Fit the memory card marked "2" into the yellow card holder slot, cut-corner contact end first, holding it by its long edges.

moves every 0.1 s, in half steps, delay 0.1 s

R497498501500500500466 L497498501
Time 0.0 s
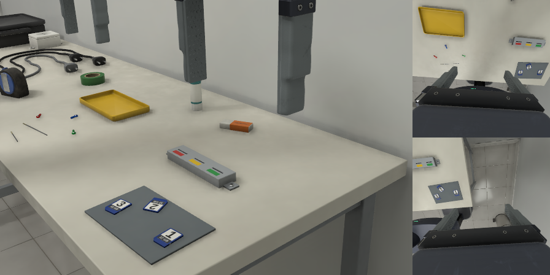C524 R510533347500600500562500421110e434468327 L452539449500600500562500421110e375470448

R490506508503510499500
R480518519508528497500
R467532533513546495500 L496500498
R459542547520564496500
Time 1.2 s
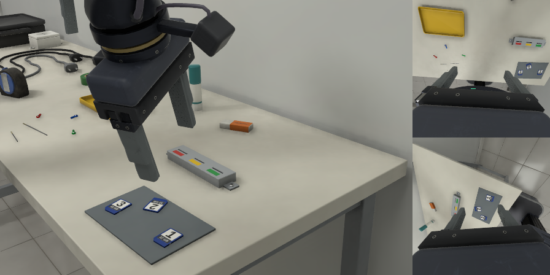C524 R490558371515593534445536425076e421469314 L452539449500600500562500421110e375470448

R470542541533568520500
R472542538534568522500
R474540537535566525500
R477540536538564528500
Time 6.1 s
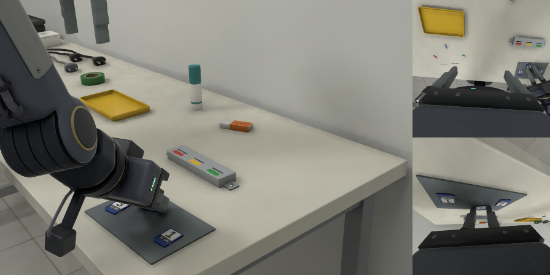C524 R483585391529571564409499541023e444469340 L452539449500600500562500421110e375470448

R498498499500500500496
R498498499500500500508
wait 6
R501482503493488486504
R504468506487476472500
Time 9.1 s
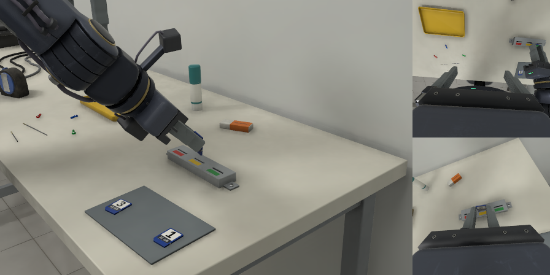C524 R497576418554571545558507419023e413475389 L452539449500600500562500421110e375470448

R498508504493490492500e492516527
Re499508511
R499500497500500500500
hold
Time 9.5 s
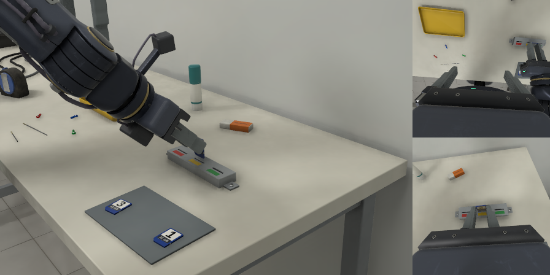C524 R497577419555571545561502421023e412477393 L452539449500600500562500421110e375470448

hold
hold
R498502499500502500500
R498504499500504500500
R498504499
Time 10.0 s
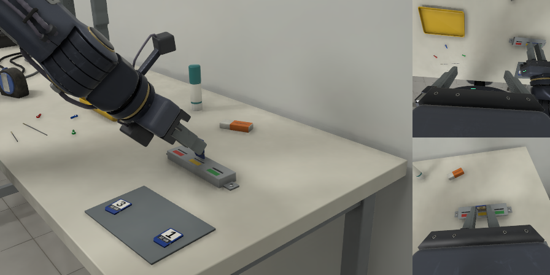C524 R497577419555571544561502421023e412478393 L452539449500600500562500421110e375470448

R498504499
R499504497
R499504497
R499504497
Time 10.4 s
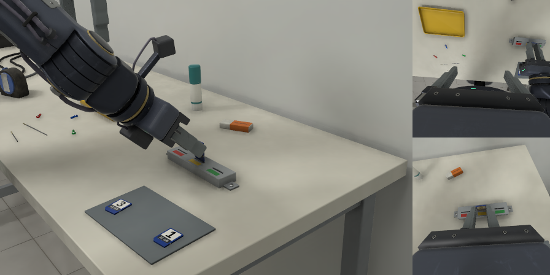C524 R497578419556571544560502420023e412479395 L452539449500600500562500421110e375470448

R498504499
R498506499
R498506499
R498506499
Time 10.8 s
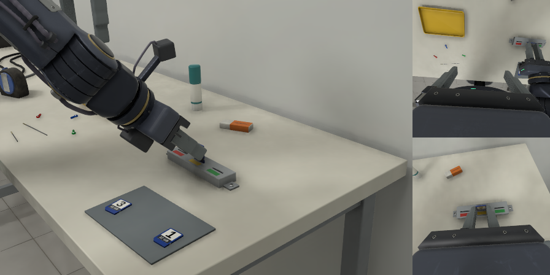C524 R497580419556571544560502420023e412480397 L452539449500600500562500421110e375470448

R498506499
R498506499
R499504497
R499502497
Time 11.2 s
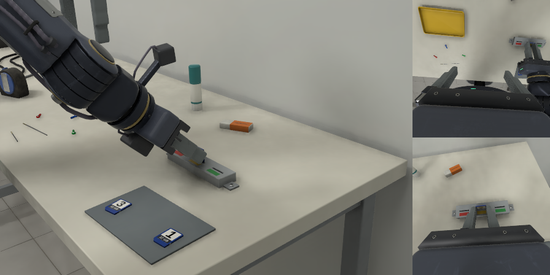C524 R497581419556571544560502420023e412482398 L452539449500600500562500421110e375470448

R498502499
hold
hold
R499498497
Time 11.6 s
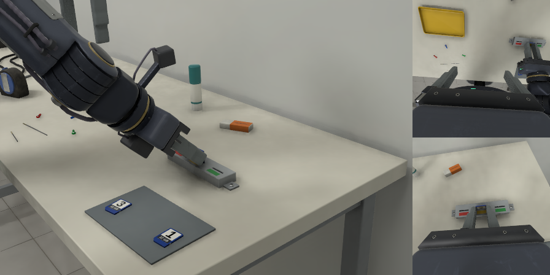C524 R497582419556570544560502420023e412482399 L452539449500600500562500421110e375470448

hold
hold
L498498499
R498498499500500500515
hold
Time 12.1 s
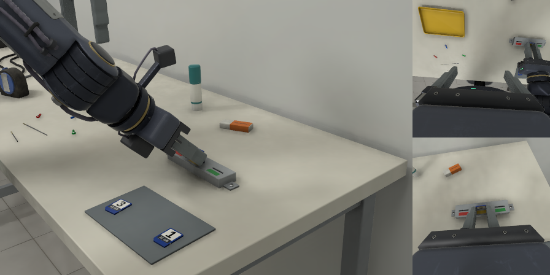C524 R497581419556571544560502420023e412482399 L452539449500600500562500421110e375470448

hold
hold
hold
R494492495
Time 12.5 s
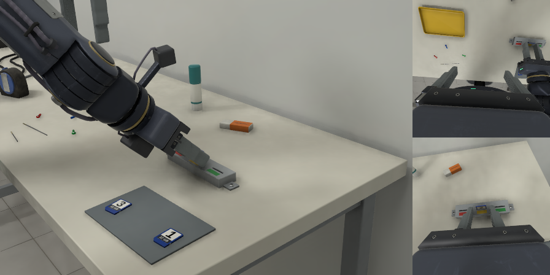C524 R497581419555571544560502420038e412482399 L452539449500600500562500421110e375470448

R485482489
R473464481
R464448473
R458440467
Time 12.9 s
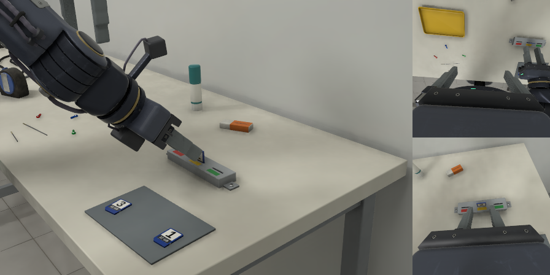C524 R492575415556571544560502420038e407475388 L452539449500600500562500421110e375470448

R457442465
R460448468e484452363
R466456473e498464365
R477472483e505480408
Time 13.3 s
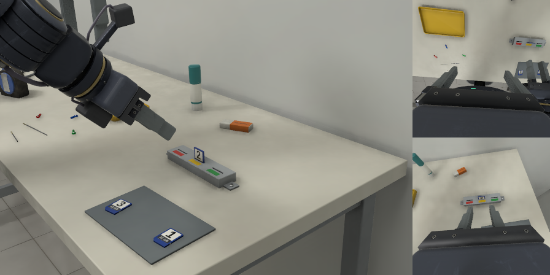C524 R484564409555571544560503420038e403465361 L452539449500600500562500421110e375470448

Re502494461
Re500500496
Re499500502
Re500498500
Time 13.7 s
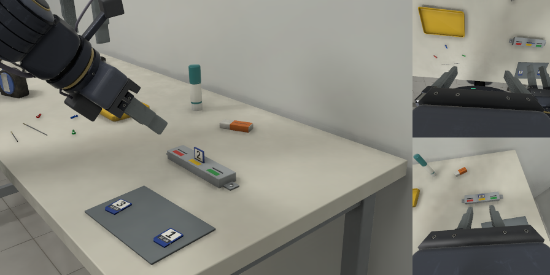C524 R483563408556571544560502420038e403464356 L452539449500600500562500421110e375470448

Re500500500
Re500500500
Re499500502
Re501500503
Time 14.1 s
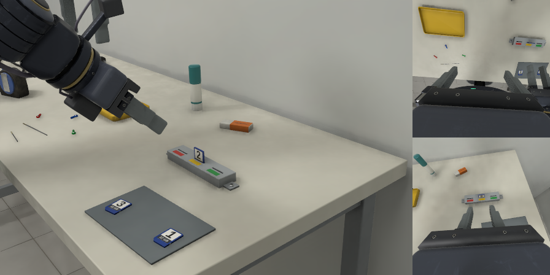C524 R483563408556571544560502420038e403464356 L452539449500600500562500421110e375470448

hold
hold
hold
hold
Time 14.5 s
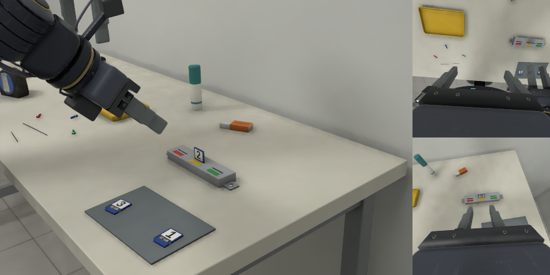C524 R483563408556571544560502420038e403464356 L452539449500600500562500421110e375470448

hold
hold
hold
hold
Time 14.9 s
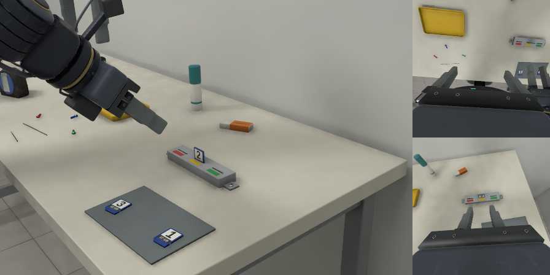C524 R483563408556571544560502420038e403464356 L452539449500600500562500421110e375470448

hold
hold
hold
hold
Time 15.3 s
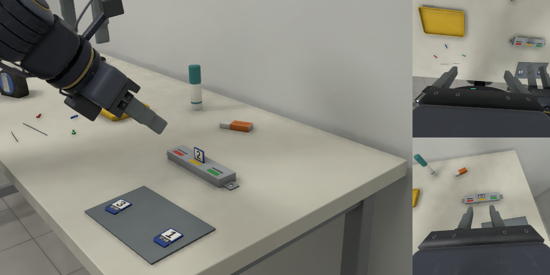C524 R483563408556571544560502420038e403464356 L452539449500600500562500421110e375470448

done
